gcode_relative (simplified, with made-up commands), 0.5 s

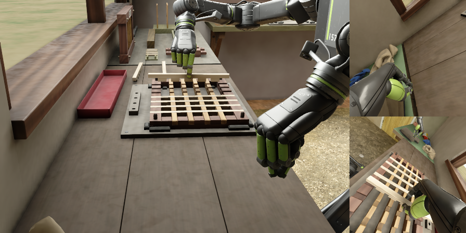R 426 -288 78, 0 -1 -100, 26 97 -1, 2, tips 16 35 123, 16 59 124, 6 44 63, -10 43 56, -22 42 51. L 444 357 85, -1 -1 -100, -100 -1 1, 0, tips 14 -38 123, 19 -49 125, 6 -44 68, -10 -41 60, -21 -40 55. Base. Camera 706 836 378, -19 -91 -36, -98 20 -1

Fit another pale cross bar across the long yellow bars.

T1 G91 G1 X-4.0 Y18.2 Z-16.9 A-0.3 B0.0 C3.9 S0.0
